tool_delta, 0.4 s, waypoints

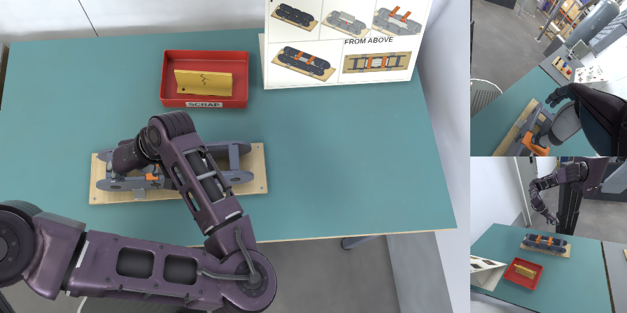R -203 773 239, 0 100 1, -100 1 -7, 55, tips 12 5 105, 20 73 105, 5 73 105, -8 34 56, -18 33 50. Base. Camera 1006, -1 94 34, 100 1 0

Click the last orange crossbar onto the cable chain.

done
